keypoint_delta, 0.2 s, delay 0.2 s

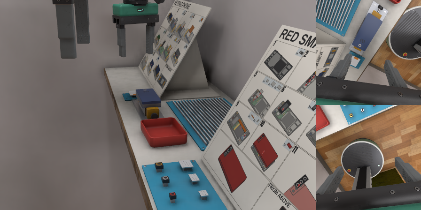R -124 100 577, 0 100 0, 2 0 -100, 110. L -57 193 990, -1 100 1, -85 0 -53, 70. Camera 356, 0 33 94, 100 0 0

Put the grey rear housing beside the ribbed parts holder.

R500500500501500500501500500 L515532472491501523511500478
